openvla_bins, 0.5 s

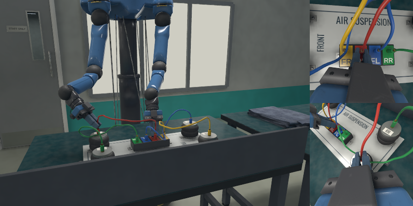R -277 106 1045, 70 70 -10, -36 24 -90, 10. L 0 160 1115, 10 93 -36, -99 5 -14, 13. Base. Camera 499, -1 -97 -24

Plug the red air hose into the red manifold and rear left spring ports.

128 130 129 128 128 129 66 127 122 131 127 128 128 76 128 128 128
